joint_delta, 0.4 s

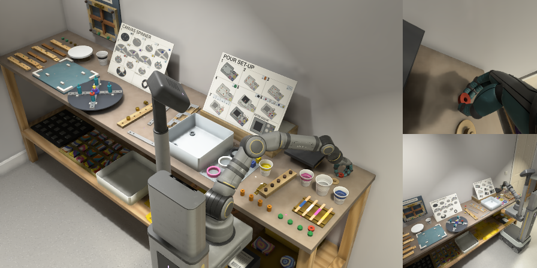R joints -7 49 -51 70 39 40 -3, 609 -246 862, 0 0 -100, 77 -64 0, 18, tips 13 24 104, 20 55 105, 5 55 105. Torso joints 417. Base. Camera -923 -790 2248, 59 53 -61, 66 -75 -1

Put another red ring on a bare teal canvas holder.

R499482487481485534509485t501512497i499495499m500494498 B500500500
